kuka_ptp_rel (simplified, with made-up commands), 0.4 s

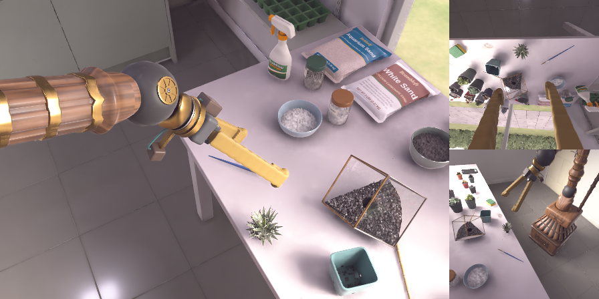R joints -2 9 112 -34 29 38, 849 -51 336, 54 -25 -80, 22 96 -15, 124. Camera 459 -363 1029, 41 43 -80, 70 -71 -2

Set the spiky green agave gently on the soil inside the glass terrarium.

PTP_REL {A1 8.57, A2 -1.84, A3 10.49, A4 -13.27, A5 -18.52, A6 4.52}
